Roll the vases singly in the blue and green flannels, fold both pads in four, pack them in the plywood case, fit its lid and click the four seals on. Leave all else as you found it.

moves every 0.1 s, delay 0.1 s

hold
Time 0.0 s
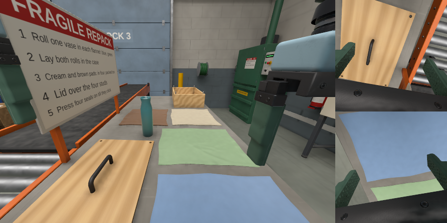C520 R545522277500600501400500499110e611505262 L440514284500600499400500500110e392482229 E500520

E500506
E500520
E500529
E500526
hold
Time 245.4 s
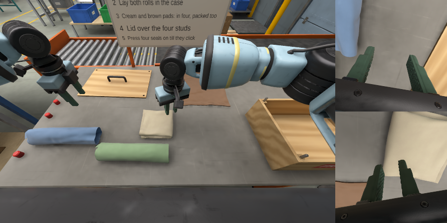C553 R505594325497600499409497458024e580531300 L417583331500600501499499600053e373532268 E500553

R509497510501484499500 L533503508
R508498510500484499500e502496499 L533504508500500500497
R508500510500484499500 L534505509
R508500510500484500504 L533505509
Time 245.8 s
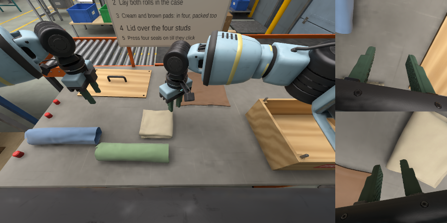C553 R509593330499600500422499437029e581531300 L432585335500600500499500600050e381532277 E500553

R508501511500484500500 L532505508
R508500511500483500500 L533505508500500499500
R508501511500483500500 L533506508
R508501511500484500504 L532506508500499500497e523499515
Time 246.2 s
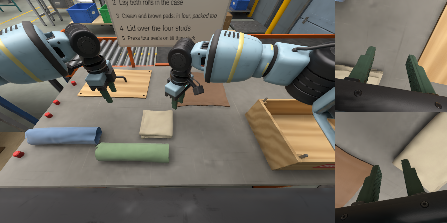C553 R513594334500600500441499420033e582532300 L446587339500600500499500600050e391534285 E500553

R508501511500484500500 L532506508
R508501511501484500500 L532506508
R508501512501484500500 L532508508
R508502513500484500505 L533508508
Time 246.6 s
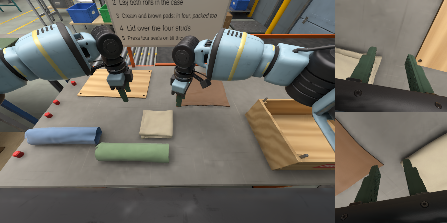C553 R517594340500600500465500406037e583533300 L462590343500600500498500600047e405535294 E500553

R508503513500484500500e499499500 L533508508
R508503512500484500500 L532508508500501500497
R507502510500486500500 L527508507
R506503508500488500500 L522507505
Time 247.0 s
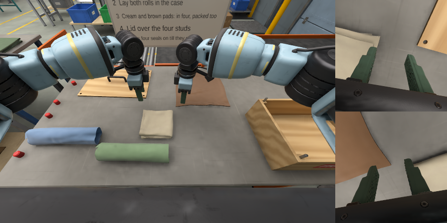C553 R520595345500600500486500401042e583533300 L475594346500600500499500600044e415537298 E500553

R504502507500491500500 L517505504
R503501505500494500500 L512503503
R501501502 L506501501
hold
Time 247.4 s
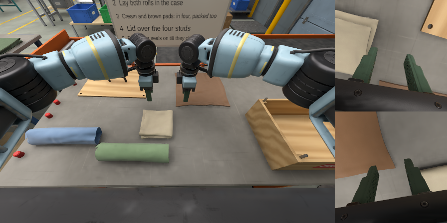C553 R522596348500600500501500400042e582534300 L483596348500600500499500600044e423538299 E500553

L500500500
hold
hold
B500497500
B501492501
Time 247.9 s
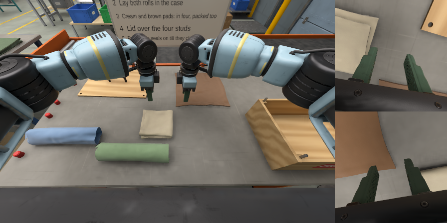C553 R522596348500600500501500400042e582535300 L483596348500600500499500600044e423539300 E500553

B502486501
B503480501
B503475501
B504472502
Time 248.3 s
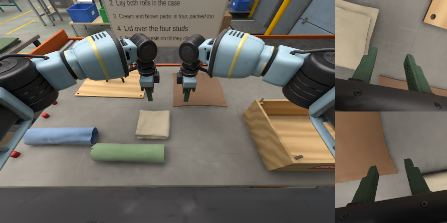C553 R522596348500600500501500400042e583535300 L483596348500600500499500600044e424539300 E500553

B504469503
B504466503
B505465502
B505465502
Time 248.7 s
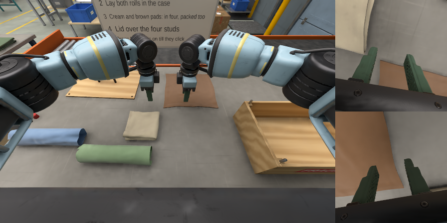C553 R522596348500600500501500400042e583534300 L483596348500600500499500600044e424539299 E500553

B504466502
B504467502
B504470502
B504474502
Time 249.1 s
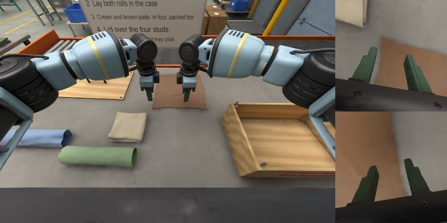C553 R522596348500600500501500400042e582535300 L483596348500600500499500600044e423539300 E500553

B503478502
B502483501
B501488501
hold
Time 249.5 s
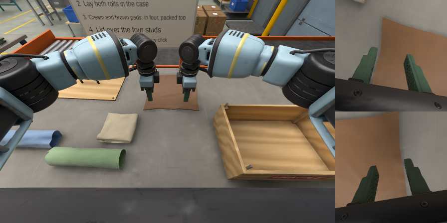C553 R522596348500600500501500400042e582534300 L483596348500600500499500600044e423538299 E500553

hold
hold
hold
hold
